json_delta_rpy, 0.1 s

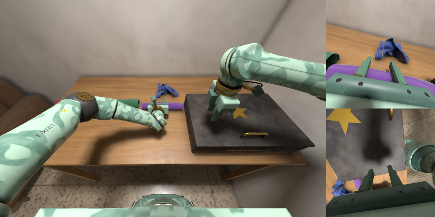R 428 -197 187, 0 -1 -100, -100 0 0, 40. L 643 27 46, 96 0 -28, 0 -100 0, 52. Base. Head 0 50. Camera 166 0 530, 64 0 -77, 0 -100 0

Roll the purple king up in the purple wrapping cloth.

{"left": {"position": {"x": 6.4, "y": 0.0, "z": -0.8}}}
